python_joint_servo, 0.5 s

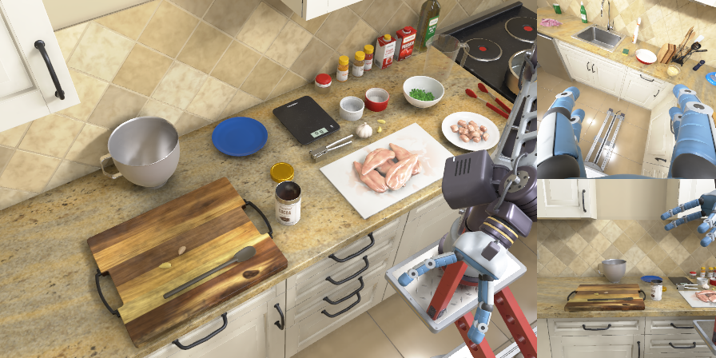R joints -124 -24 125 -41 30 125, 75 407 485, -17 83 -52, 92 32 21, 126, tips 18 -74 147, 18 74 147, -18 74 147, -18 -74 147. Torso joints 472. Base. Camera -145 881 1339, 56 -33 -76, -52 -85 -2
arm.servo_j([-2.162, -0.423, 2.174, -0.713, 0.519, 2.175])
arm.gripper.move(0.126)
arm.move_thumb(0.018, -0.074, 0.147)
arm.move_index(0.018, 0.074, 0.147)
arm.move_middle(-0.018, 0.074, 0.147)
arm.move_ring(-0.018, -0.074, 0.147)
torso.move(0.472)
base.move(0.000, 0.000, 0.000)

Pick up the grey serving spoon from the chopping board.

arm.servo_j([-2.162, -0.424, 2.175, -0.711, 0.519, 2.173])
base.move(0.001, 0.108, 0.000)
